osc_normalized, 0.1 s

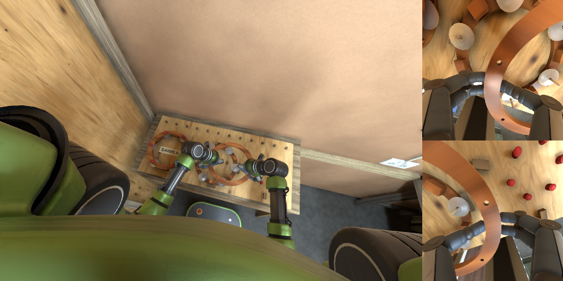R 358 -118 84, -1 -1 -100, -32 -95 2, 18, tips 0 -17 128, 12 18 130, -12 17 130. L 359 88 85, 0 -1 -100, 33 -95 1, 18, tips 0 17 128, 12 -18 130, -12 -17 130. Base. Camera 92 15 941, 43 11 -90, 24 -97 0

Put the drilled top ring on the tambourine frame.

[-0.001, 0.118, -0.004, 0.000, 0.000, 0.000, 0.96, 0.000, 0.000, 0.000, 0.000, 0.000, 0.000, 0.000, 0.000, 0.000, -0.001, 0.117, -0.004, 0.000, 0.000, 0.000, 0.95, 0.000, 0.000, 0.000, 0.000, 0.000, 0.000, 0.000, 0.000, 0.000, 0.000, 0.000, 0.000]
